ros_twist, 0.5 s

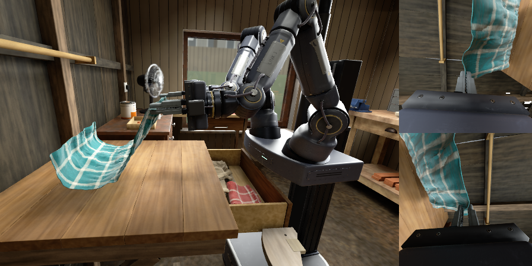R 595 58 1083, 99 -14 -10, 10 -1 100, 11. L 624 259 1083, 98 -15 -10, -10 2 -99, 2. Base. Camera 623 710 1156, -22 -93 -28, -97 22 4

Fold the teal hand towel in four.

right_twist: {linear: {x: 0.005, y: -0.001, z: -0.003}, angular: {x: 0.00, y: 0.00, z: 0.00}}
right_gripper: {position: 0.006}
left_twist: {linear: {x: 0.005, y: -0.001, z: -0.003}, angular: {x: 0.00, y: 0.00, z: 0.00}}
left_gripper: {position: 0.000}
cmd_vel: {linear: {x: -0.049, y: 0.002}, angular: {z: 0.000}}
